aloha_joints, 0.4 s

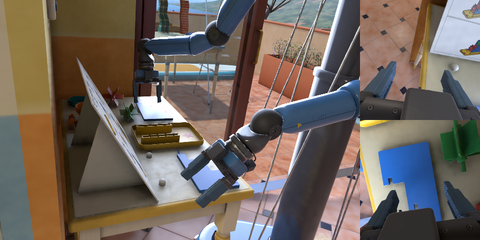R joints 45 19 60 19 -96 -132, 413 -444 49, 3 42 -90, 100 -7 0, 89. L joints -5 -16 93 0 -31 5, 474 180 56, 71 -6 -70, -3 -100 6, 89. Torso joints 815. Base. Camera 757 700 471, -37 -84 -39, -93 36 9
[-0.092, -0.282, 1.625, -0.005, -0.546, 0.095, 0.95, 0.780, 0.335, 1.042, 0.331, -1.670, -2.296, 0.95, 0.815, 0.000, 0.000, 0.000]

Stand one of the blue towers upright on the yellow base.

[-0.092, -0.283, 1.626, -0.006, -0.549, 0.095, 0.95, 0.778, 0.334, 1.038, 0.328, -1.660, -2.296, 0.95, 0.815, 0.000, 0.000, 0.000]
